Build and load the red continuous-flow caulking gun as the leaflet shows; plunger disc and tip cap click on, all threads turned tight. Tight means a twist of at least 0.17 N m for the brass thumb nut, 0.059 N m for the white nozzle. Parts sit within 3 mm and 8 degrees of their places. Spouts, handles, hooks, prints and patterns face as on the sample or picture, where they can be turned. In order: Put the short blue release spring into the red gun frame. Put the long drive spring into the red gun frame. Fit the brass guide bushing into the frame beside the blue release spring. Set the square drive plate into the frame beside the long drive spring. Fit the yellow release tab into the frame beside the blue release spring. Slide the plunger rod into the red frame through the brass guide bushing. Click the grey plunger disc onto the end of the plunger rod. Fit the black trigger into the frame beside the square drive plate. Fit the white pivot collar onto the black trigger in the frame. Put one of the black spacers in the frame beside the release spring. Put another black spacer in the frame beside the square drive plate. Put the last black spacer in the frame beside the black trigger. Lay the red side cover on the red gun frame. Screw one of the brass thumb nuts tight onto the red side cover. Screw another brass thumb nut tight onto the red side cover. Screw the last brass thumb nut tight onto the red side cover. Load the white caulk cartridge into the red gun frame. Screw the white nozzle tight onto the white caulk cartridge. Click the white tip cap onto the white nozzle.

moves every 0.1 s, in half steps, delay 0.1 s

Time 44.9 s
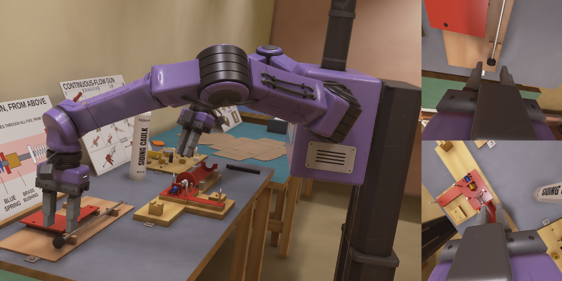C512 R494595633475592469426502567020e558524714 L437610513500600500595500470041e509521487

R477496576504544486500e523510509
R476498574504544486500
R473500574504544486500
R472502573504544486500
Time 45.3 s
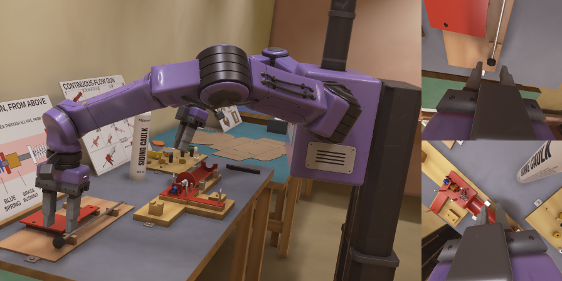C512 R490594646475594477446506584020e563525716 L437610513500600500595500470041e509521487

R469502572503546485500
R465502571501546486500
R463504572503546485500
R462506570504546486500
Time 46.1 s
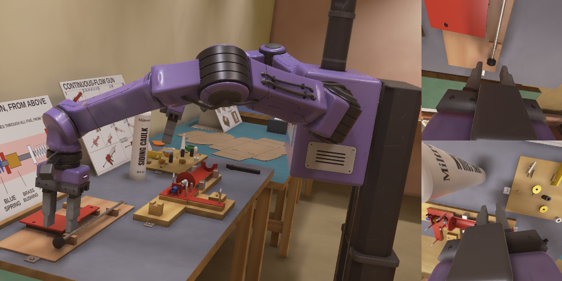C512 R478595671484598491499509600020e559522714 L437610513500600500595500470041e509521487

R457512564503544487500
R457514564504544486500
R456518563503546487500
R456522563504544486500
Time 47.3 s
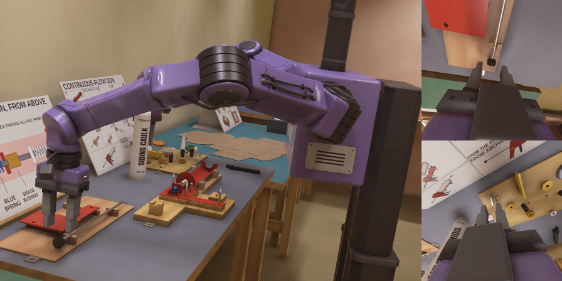C512 R461606696501600500555500583020e539522703 L437610513500600500595500470041e509521487

R500508500500502500500
R500516500
R501532502500504500500e496516501
R501542502e496520501
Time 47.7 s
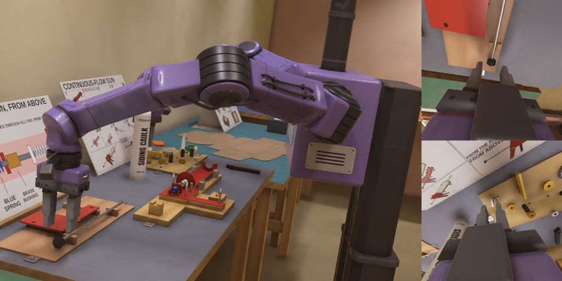C512 R461608696501600500556500583020e539523703 L437610513500600500595500470041e509521487

R501544502e493524501
R500540500
R500526500
R499516498
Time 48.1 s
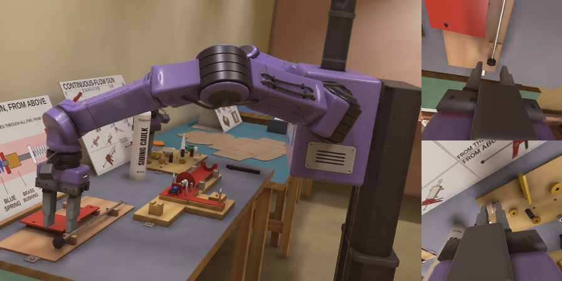C512 R461615696500600500557500582020e538526703 L437610513500600500595500470041e509521487

hold
hold
hold
R501500502500502500480
hold
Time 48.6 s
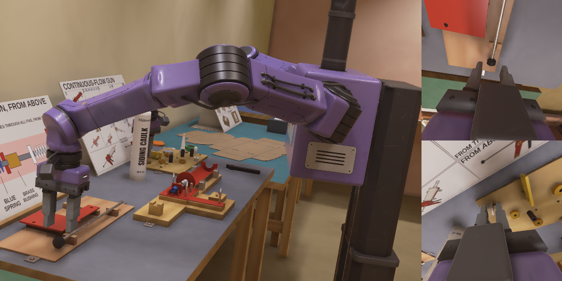C512 R461616696500600500557500582020e537527703 L437610513500600500595500470041e509521487

hold
hold
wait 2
R502490499
R503480497
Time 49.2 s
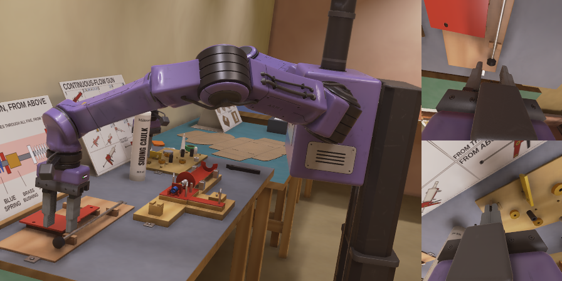C512 R461616696500600500557500582004e537527703 L437610513500600500595500470041e509521487

R511458491501498502500
R522440482500496500500
R542426466500494500500
R560424447499494498500e557462528
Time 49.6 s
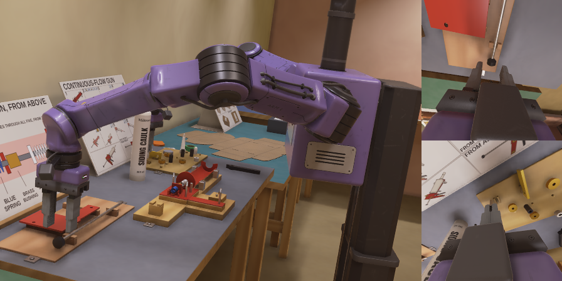C512 R463609695500600500556500583004e540524704 L437610513500600500595500470041e509521487

R579434432500492500500e565468532
R588444424499490498500e565474529
R593456418500488497500e559480524
R595462414500488497500e552486519
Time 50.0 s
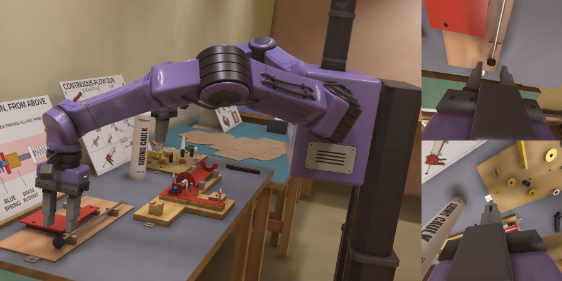C512 R476598683499600500552501585004e550518709 L437610513500600500595500470041e509521487

R594468409500490497500e544490515
R591472406499490498500
R587476404499490498500
R584480401499488498500
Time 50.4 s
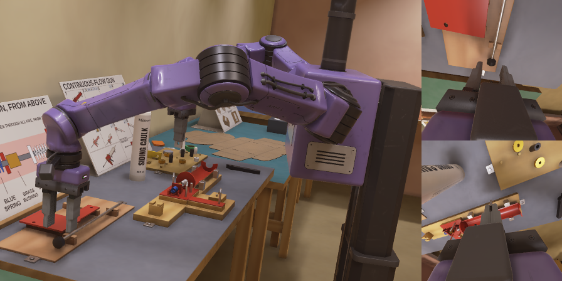C512 R491592668499600500547500588004e559516712 L437610513500600500595500470041e509521487

R578484396500488497500
R571488392499490498500e476470478
R557492387499490498500e457462463
R542498385499490498500e441458450
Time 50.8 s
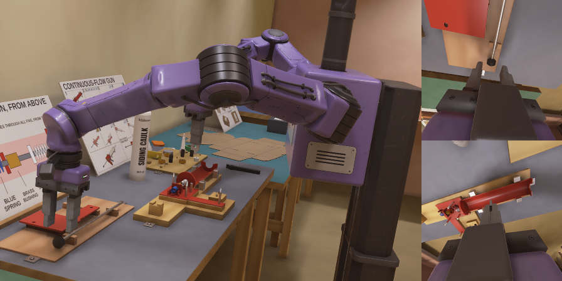C512 R504589650500600500541500591004e559511710 L437610513500600500595500470041e509521487

R519504383499490498500e420456431
R495512382499490498500e407464419
R471524386497490500500e400480411
R453538396497490500500e402498410
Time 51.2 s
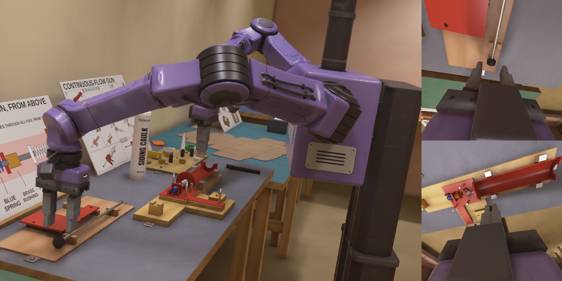C512 R507590631500600501536499593004e547503700 L437610513500600500595500470041e509521487

R444552414498490501500e411518418
R444560432498492501500
R457556455498494501500
R473546473
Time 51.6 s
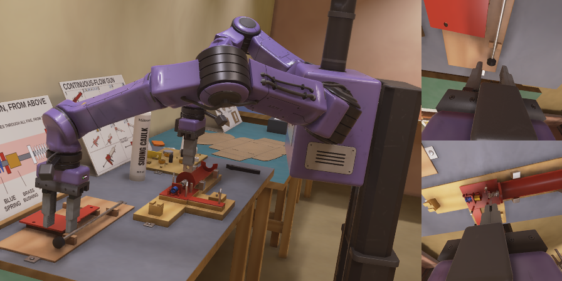C512 R498599617501600501531499595004e531505685 L437610512500600500595500470041e509521487

R487528487
hold
hold
hold
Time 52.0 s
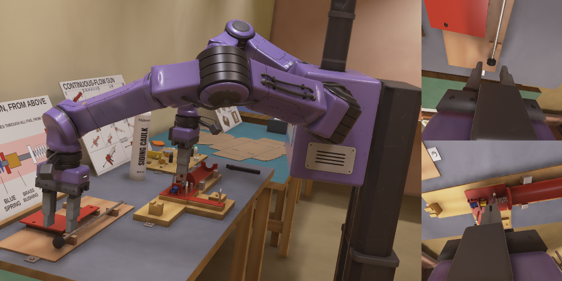C512 R495603615500600500530500595004e526508681 L437610513500600500595500470041e509521487

R500504500
R500508500
R501514502
R501514504
R504510507
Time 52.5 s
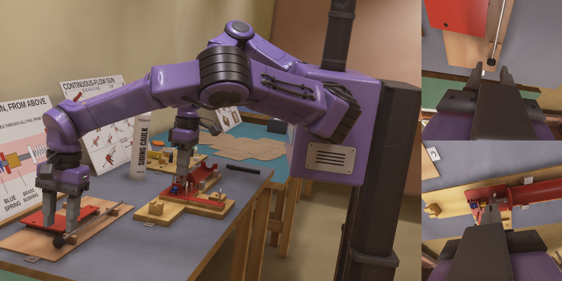C512 R495604615500600500530500595004e526508681 L437610513500600500595500470041e509521487

R503506510
R503504510
R502504506
R501506502
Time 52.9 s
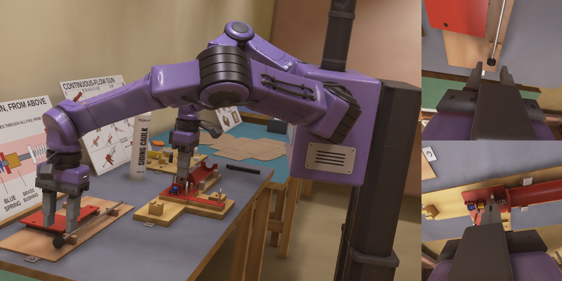C512 R496606616500600500530500595004e526509682 L437610513500600500595500470041e509521487

R500506500
R500506500e497508503
R500506500
hold
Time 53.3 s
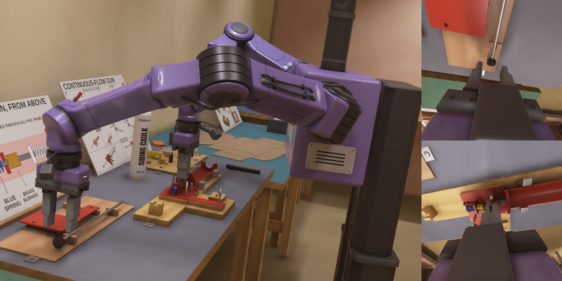C512 R496607616500600500530500595004e526509682 L437610513500600500595500470041e509521487

hold
hold
hold
R500502500
R500504500
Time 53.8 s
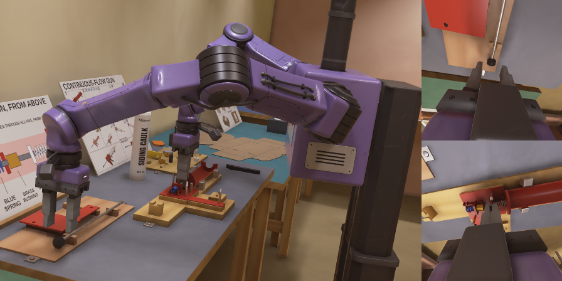C512 R496608616500600500530500595004e526510682 L437610513500600500595500470041e509521487

R500508500
R500512500
R501512502
R501510502
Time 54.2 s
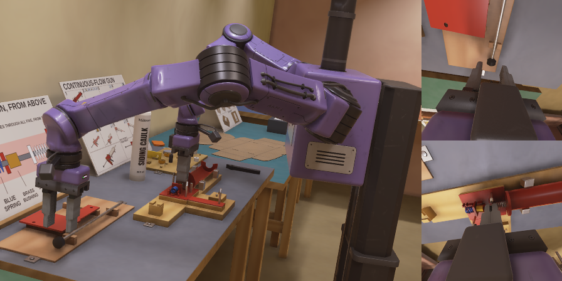C512 R496609616500600500530500595004e525511682 L437610513500600500595500470041e509521487

hold
hold
hold
R500500500500500500510
R500500500500500500508
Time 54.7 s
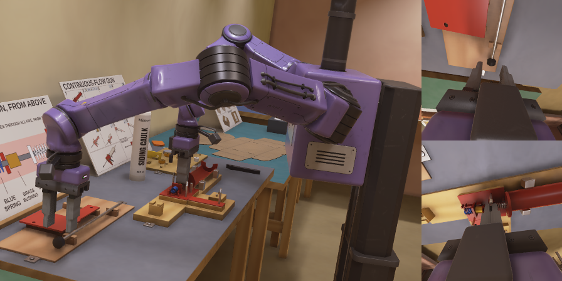C512 R496610617500600500530500595004e525511681 L437610513500600500595500470041e509521487

hold
hold
R500498500
R500490500
R500480500
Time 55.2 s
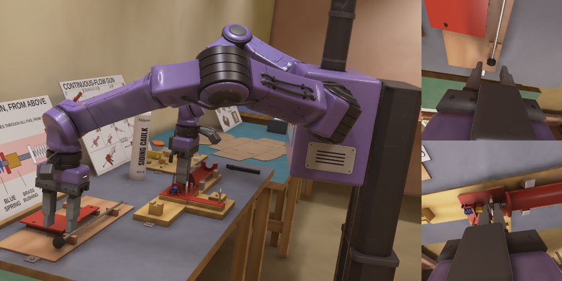C512 R496610617500600500530500595012e525511681 L437610513500600500595500470041e509521487

R502460509e518484516
R502444522e530478530
R504438549e548480551
R504444577e562484568
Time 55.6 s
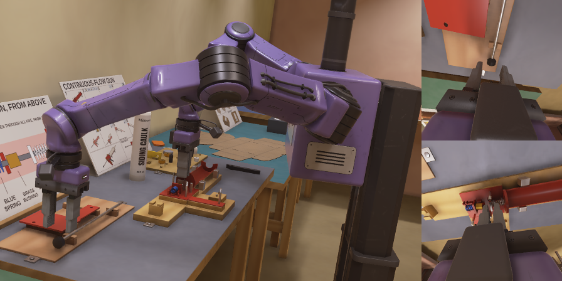C512 R496605618500600500530500595012e528509684 L437610512500600500595500470041e509521487

R503458601e573498582
R501470617500500500507e580508584
R493482623e580522581
R488490624e578530573
